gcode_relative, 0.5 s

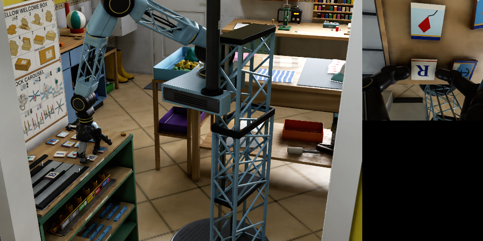R 425 431 22, 2 -5 -100, 29 -95 5, 48, tips 0 -36 158, 30 124 157, 0 34 160, -30 125 157. Base. Camera -979 1643 978, 55 -74 -40, -80 -59 -1

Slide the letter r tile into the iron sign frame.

G91 G1 X0.6 Y0.0 Z2.2 A0.0 B0.0 C0.0 S38.1
M100 (thumb) 0.0 3.1 0.1
M100 (index) 0.0 -3.1 2.7
M100 (middle) 0.0 -1.8 0.0
M100 (ring) 0.0 -5.1 4.1
